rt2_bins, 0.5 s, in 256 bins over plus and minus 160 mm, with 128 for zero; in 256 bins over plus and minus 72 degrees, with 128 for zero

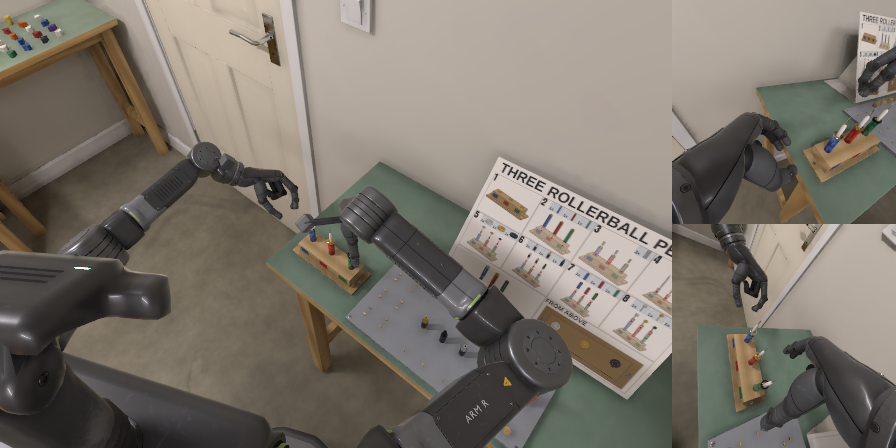R 517 -106 138, -3 0 -100, 92 39 -3, 96, tips 15 -11 123, 23 104 125, 6 105 125, -10 40 66, -21 39 59. L 615 89 59, -36 -56 -74, -84 54 0, 30, tips 15 -25 124, 23 -69 125, 6 -69 125, -10 -40 66, -21 -39 60. Base. Camera 17 -259 868, 57 21 -79, 29 -96 -5

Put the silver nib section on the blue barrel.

0 113 98 128 128 127 134 112 128 145 128 128 111 128 128 113 128 128 128 128 128 128 128 117 120 128 119 132 154 175 128 128 128 128 128 128 128 128 128 128 128 128 128 128 128 128 128 128
